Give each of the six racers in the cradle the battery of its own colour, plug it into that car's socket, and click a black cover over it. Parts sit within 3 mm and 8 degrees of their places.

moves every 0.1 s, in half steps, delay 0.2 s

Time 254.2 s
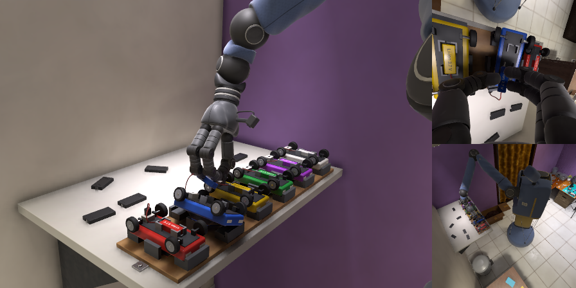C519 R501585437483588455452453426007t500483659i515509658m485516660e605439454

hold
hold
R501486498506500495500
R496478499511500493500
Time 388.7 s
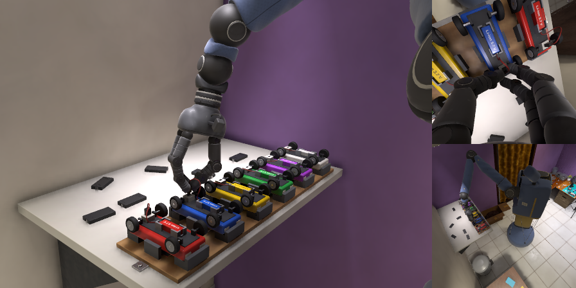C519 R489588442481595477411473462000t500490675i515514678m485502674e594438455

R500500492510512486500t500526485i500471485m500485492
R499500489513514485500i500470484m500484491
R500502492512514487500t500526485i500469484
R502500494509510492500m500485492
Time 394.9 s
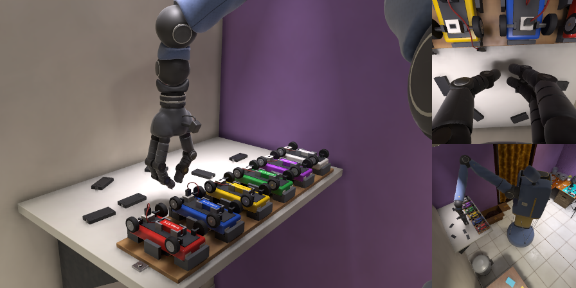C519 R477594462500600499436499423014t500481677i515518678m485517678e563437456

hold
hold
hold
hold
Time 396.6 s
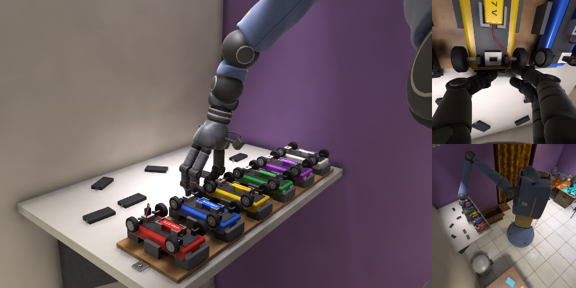C519 R494602464477596487442476422025t500475677i515523678m485523678e589438456

R500498500
R501498498498500501500t500505500m500495500
R502498499494500505500t500505500i500494500m500495500
R504498501494500506500t500505500i500494500m500495500
R502496501491500508500t500505500i500494500m500495500
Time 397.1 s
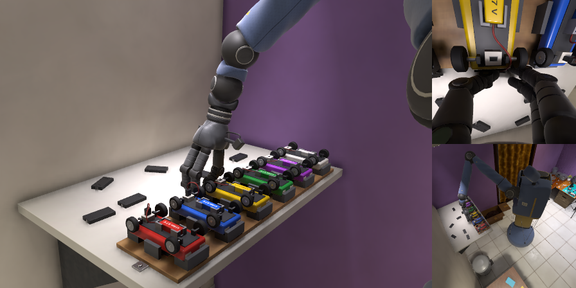C519 R494602464477596485442474423015t500480677i515518678m485518678e589438456

R502496501491500508500t500505500i500499500m500495500
R502496499494500506500t500500499m500495500
R502496499497500503500t500499500m500495500
R501492498i500499499m500495500
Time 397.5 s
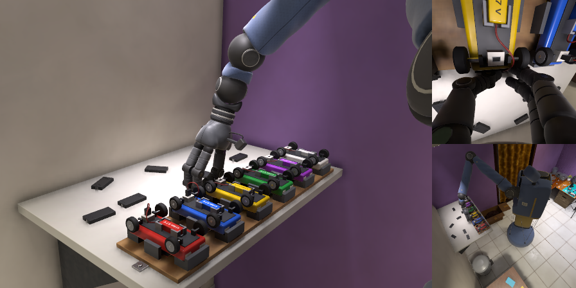C519 R494602464471594480444466425006t500485677i515515679m485512678e593440457

R501488498t500508497i500493497m500496498
R501484498t500516494i500487495m500492496
Rt500520491i500483493m500489494
R501492498t500516493i500482493
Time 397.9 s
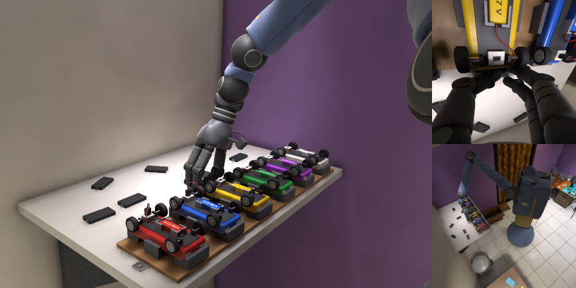C519 R494601464471593479444466425001t500487676i515514678m485507677e594439456

Ri500480492
Rt500513494
R502494499i500479491m500494497
R502476501499504496500
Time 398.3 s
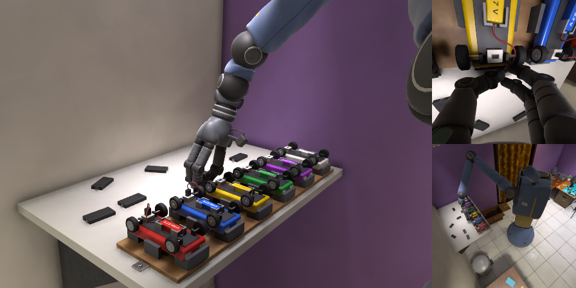C519 R493600464471593479444466425000t500491675i515515679m485503675e594439456

R504458501501510490500
R506452502501518484500
R510452501501524477500
R515456500503528476500
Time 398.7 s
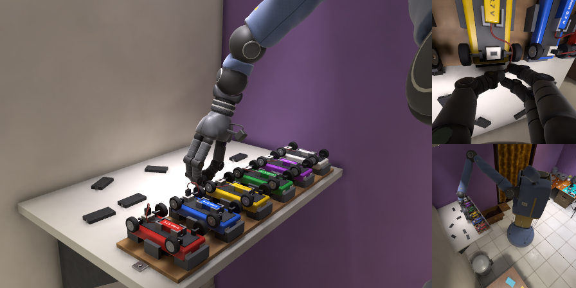C519 R494595465475595481438469428000t500491675i515515679m485503675e593434453

R520462498503530476500
R532472491504534478500
R545486484505538483500
R554496479504538487500e508484488
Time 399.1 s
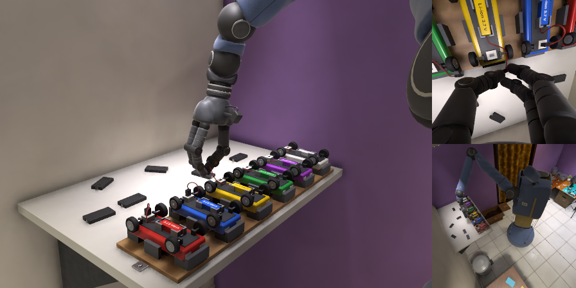C519 R498587465488598486420482443000t500491675i515515679m485503675e590427448

R558502476505536489500
R544512480504524493500
R524518484
R511514493
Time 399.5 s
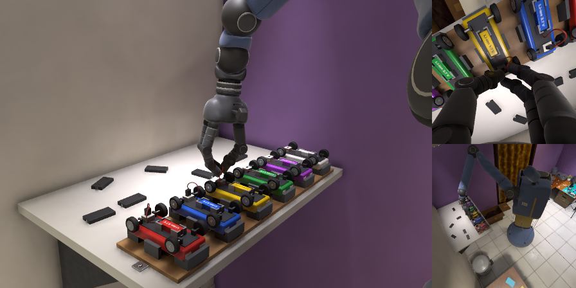C519 R509587461494600493406492466000t500491675i515515679m485503675e593424445

Rt500515493i500482492
hold
hold
hold
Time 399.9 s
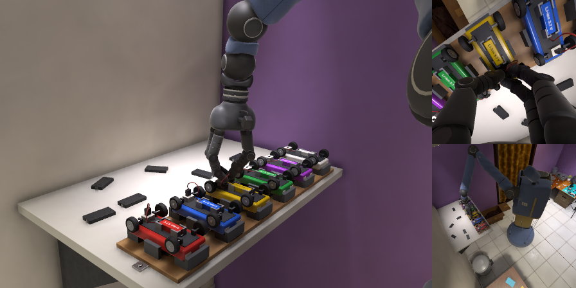C519 R511590460494600493406492467000t500491675i515515679m485503675e593425446

hold
R500500500501502498500
R499500502
R494500505
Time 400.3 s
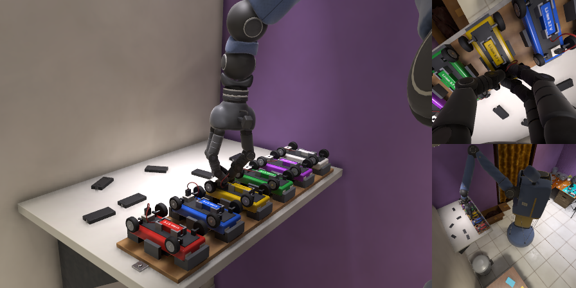C519 R511590460495600493406493468000t500491675i515515679m485503675e593425446

R492498506
R492498506
R494498505
R493496504
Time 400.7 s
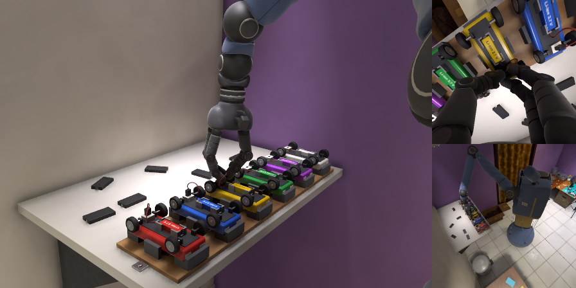C519 R509590462495600493406493468000t500491675i515515679m485503675e591426447

R495492503
R498488501
R500486500497500503500
R502484501494500506500
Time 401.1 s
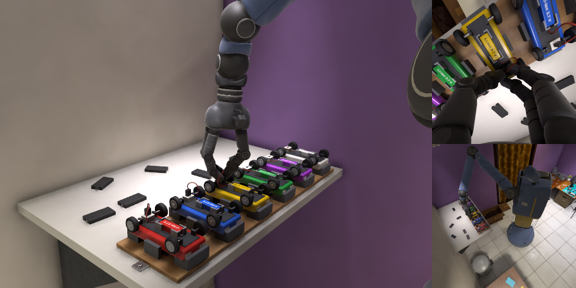C519 R508589463495600493406493468000t500491675i515515679m485503675e591426447

R503488503494500506500
hold
R502496499
hold
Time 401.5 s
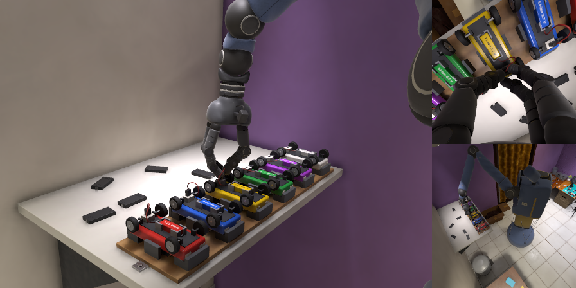C519 R508587463492599489406489468000t500491675i515515679m485503675e594426447

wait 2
R501498498t500518491i500478491m500491496
R500502500t500527484i500471486m500484491
R500506500t500528483i500470485m500483490
R501508498i500469484m500483490
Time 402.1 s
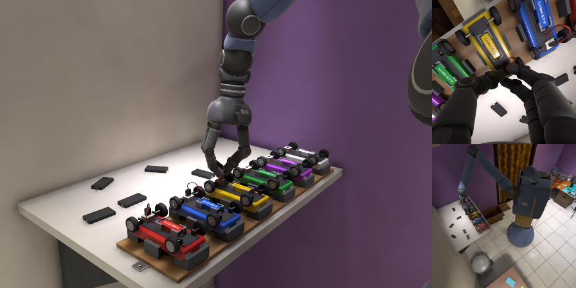C519 R508588463492599489406489468000t500492674i515515679m485502675e594426447

R499508498i500468484
R501508498
hold
hold
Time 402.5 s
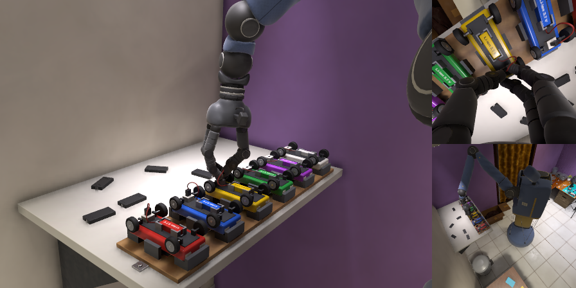C519 R508589463492599489406489468000t500493674i515515679m485501674e594427448

R501506498500500500500
hold
hold
R499500498
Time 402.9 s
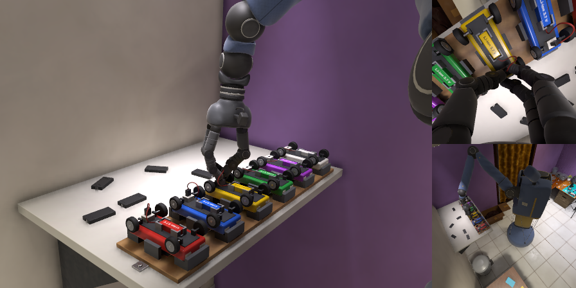C519 R508589463492599489406488468000t500493674i515516679m485501674e594427448

R499496498502500501500
R496498499
R496498501
R493498504
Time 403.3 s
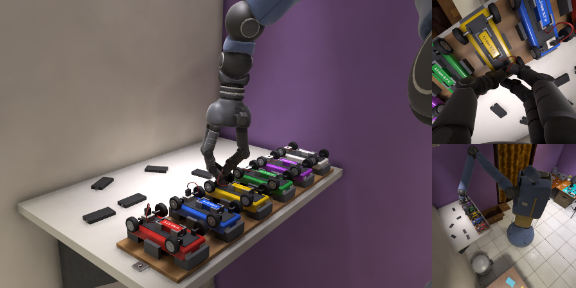C519 R507589464492599489406488468000t500493674i515516679m485501674e594427448

R493498504
R493498504
R493500504
hold
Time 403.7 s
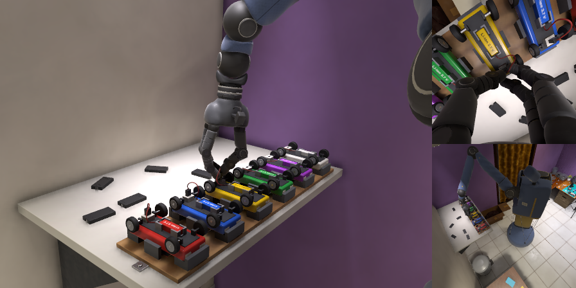C519 R506589464492599489406489468000t500493674i515515679m485501674e593428449

hold
R504498499
R509500497
R506500494
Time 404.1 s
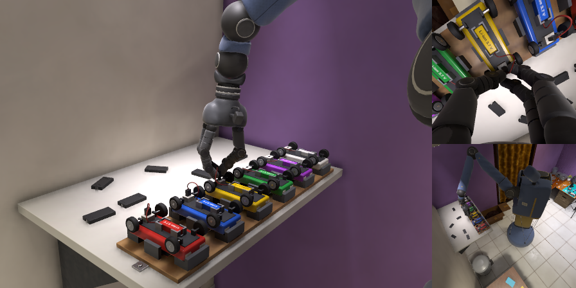C519 R505589465492599489406489468000t500493674i515516679m485501674e593428449

R502502492
hold
R502502499t500525485i500467483
hold
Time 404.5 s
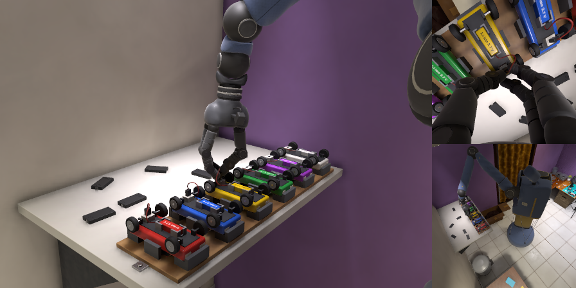C519 R506589464492599489406489468000t500493673i515516679m485501674e593428449

hold
R502504499499500502500
R504506499498498501500
R503506497498498501500
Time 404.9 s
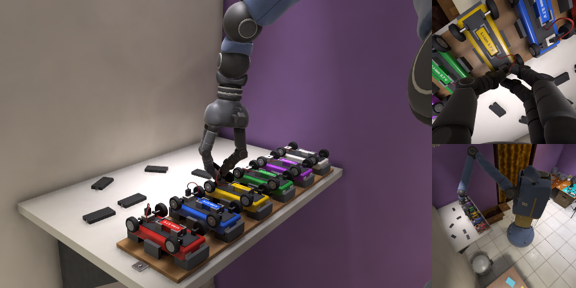C519 R506589464491599489406488468000t500493673i515516679m485501674e594428449

R502506494
R502508494
R503508497
hold
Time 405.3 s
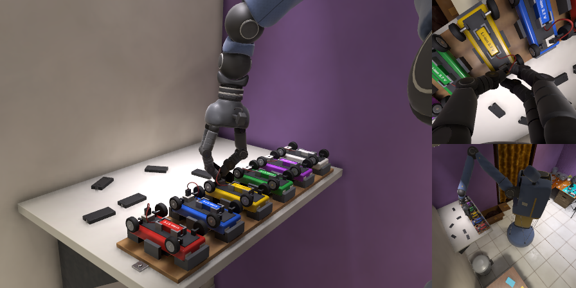C519 R506590464490599488406487467000t500493673i515516679m485501674e594429449

hold
R503510497
R505512497
R505514497502502499500
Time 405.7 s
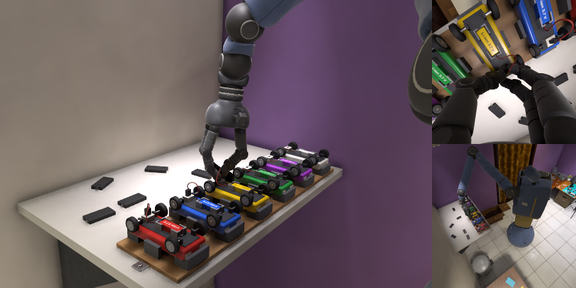C519 R507590464490599487406487467000t500494673i515516679m485501674e594429449

R503514497505502497500
R503514497505500497500t500526485i500468485
R503518497503500497500
hold
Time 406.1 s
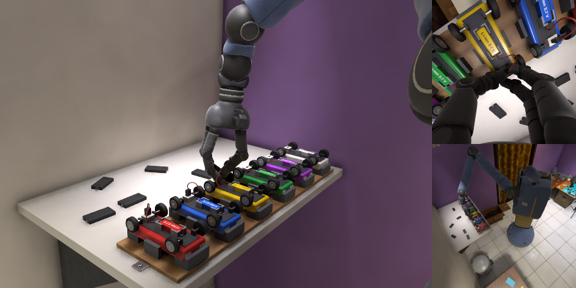C519 R507591464491599490406488468000t500494673i515516679m485501674e593429449

hold
R503512497
R501506496
R501502496
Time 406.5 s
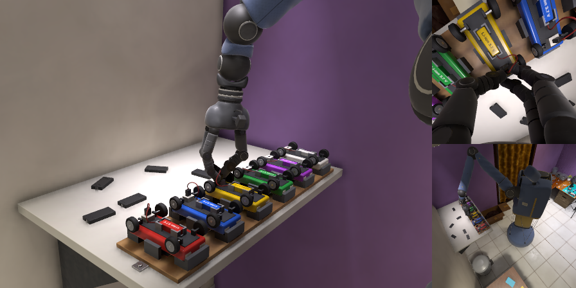C519 R507591464492599490406489468000t500494673i515516679m485501674e593429449

R501498496
hold
hold
R501496496
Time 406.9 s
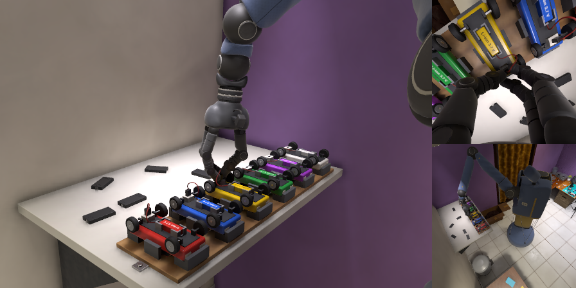C519 R507590464492599490406489468000t500494673i515516679m485501674e593429449

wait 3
Rt500523486i500472487m500486492
Rt500510495i500488496m500494497
Rt500499500i500501500m500501500
Rt500497500i500502500m500503500
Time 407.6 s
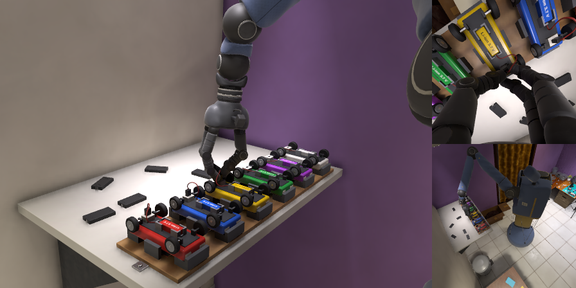C519 R507590464492599490406489468000t500493674i515516680m485502674e593428449

R503498497t500496500i500503500m500504500
Rt500495499i500503499m500505500
Rt500493501m500510502
Rt500493502i500500499m500510503
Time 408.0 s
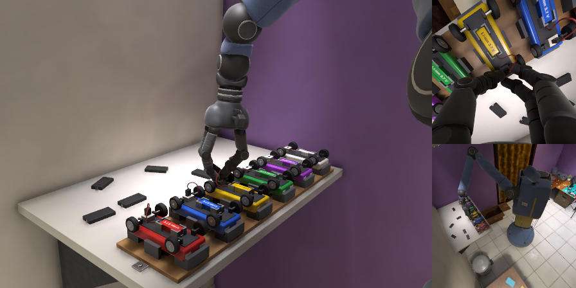C519 R507590464492599490406489468001t500489674i515520680m485505674e593428449

Rt500494503i500498499m500509503
Rt500494503i500497499m500506502
R502498499
R500496500t500494503
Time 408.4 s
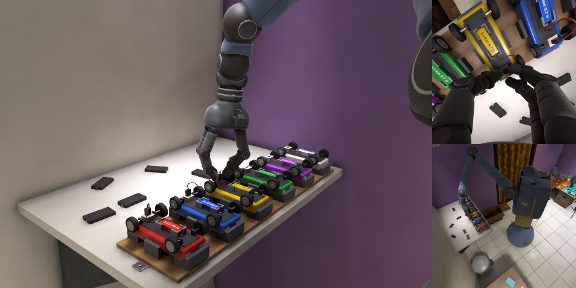C519 R507590464492599490406490468011t500484675i515519679m485516677e593428449

R498492501t500498501
R492488506
R484488512
R473484519t500501500
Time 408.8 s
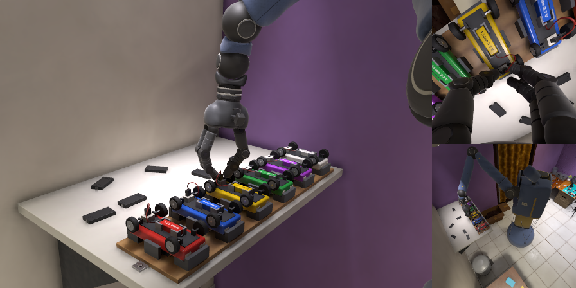C519 R506589465492599490406489468015t500480677i515518678m485517678e593428449

R465482527502498499500
R467496538505480497500
R475514549509456499500
R481526557513442498500
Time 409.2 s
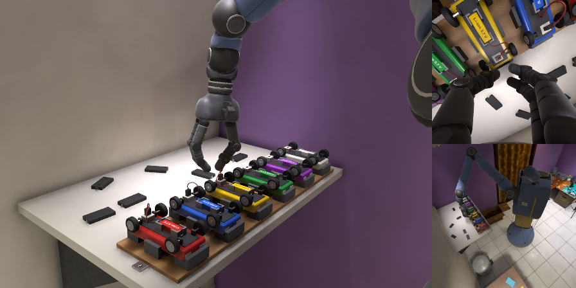C519 R499587471494599491408491462014t500481677i515518678m485517678e587429450

R481528557514438496500e422510510
R484524547512448495500e429510508
R487516536509460497500
R496506522506476500500
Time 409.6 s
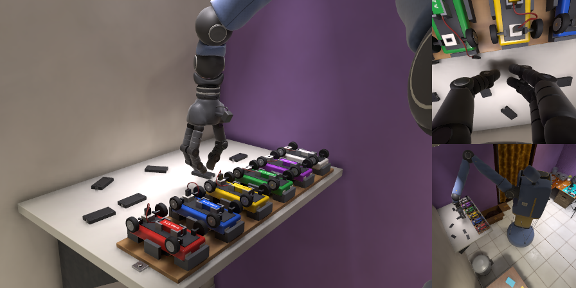C519 R495594484500600498433499425014t500481677i515518678m485517678e572430452

hold
hold
hold
hold
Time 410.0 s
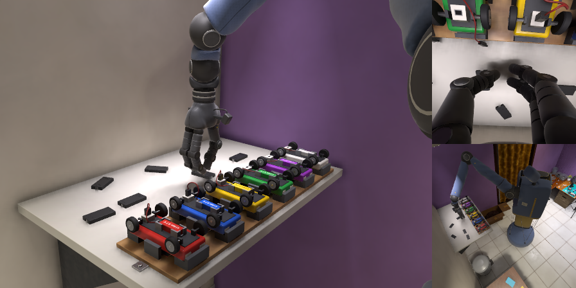C519 R494595486500600500439500421014t500481677i515518678m485517678e569430452

hold
Rt500494500i500506500m500507501
Rt500488500i500511500m500512501
Ri500511500
Rm500507500
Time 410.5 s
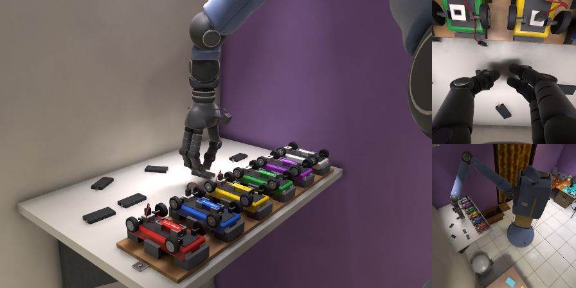C519 R494595486500600500439500421024t500476677i515522678m485522678e569430452

hold
hold
hold
hold
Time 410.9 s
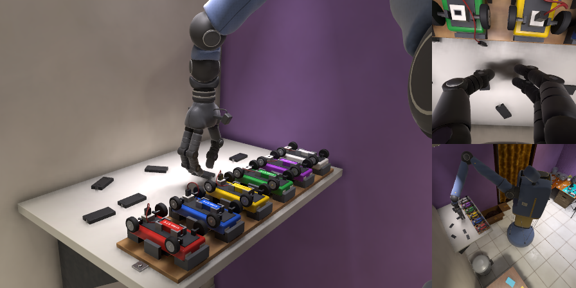C519 R494595486500600500439500421038t500469677i515529678m485529678e569430452

R508498500499500502500
R524502503495500509500
R539506508491500516500
R551508511487500521500
R555510511487500523500
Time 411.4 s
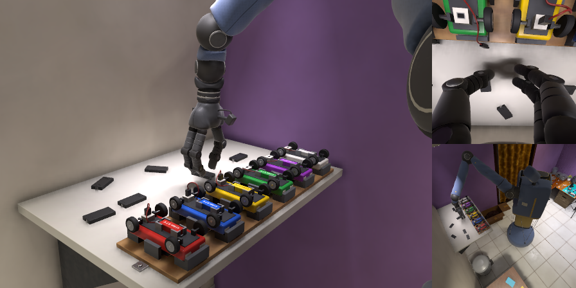C519 R499596487492600496439492421038t500469677i515530678m485529678e576431452

R557516505489502524500
R550520501490502518500
R537522495495500509500
R522520490
